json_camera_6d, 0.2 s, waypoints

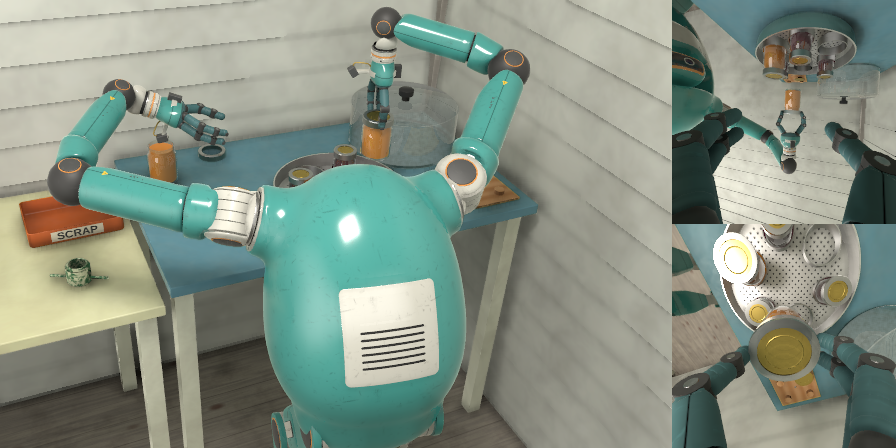R 105 -268 1886, -5 83 56, -15 -56 82, 68, tips 0 -43 145, 12 42 146, -12 42 147. L -273 -230 1792, 91 25 33, -15 -55 82, 91, tips 0 55 145, 12 -54 147, -12 -54 146. Base. Camera 1058, 5 -83 -55
{"right": {"position": [0.105, -0.268, 1.886], "rotation": [-0.988, 0.045, -0.147, -0.147, -0.559, 0.816], "gripper": 0.068, "thumb": [0.000, -0.043, 0.145], "index": [0.012, 0.042, 0.146], "middle": [-0.012, 0.042, 0.147]}, "left": {"position": [-0.273, -0.230, 1.792], "rotation": [-0.387, 0.796, 0.465, -0.149, -0.552, 0.821], "gripper": 0.091, "thumb": [0.000, 0.055, 0.145], "index": [0.012, -0.054, 0.147], "middle": [-0.012, -0.054, 0.146]}, "base": [0.000, 0.000, 0.000]}

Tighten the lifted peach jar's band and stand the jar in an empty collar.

{"right": {"position": [0.105, -0.262, 1.897], "rotation": [-0.988, 0.044, -0.146, -0.145, -0.560, 0.816], "gripper": 0.053, "thumb": [0.000, -0.005, 0.135], "index": [0.012, 0.012, 0.140], "middle": [-0.012, 0.012, 0.141]}, "left": {"position": [-0.273, -0.230, 1.792], "rotation": [-0.387, 0.796, 0.465, -0.149, -0.552, 0.821], "gripper": 0.092, "thumb": [0.000, 0.055, 0.145], "index": [0.012, -0.054, 0.147], "middle": [-0.012, -0.054, 0.146]}, "base": [0.000, 0.000, 0.000]}
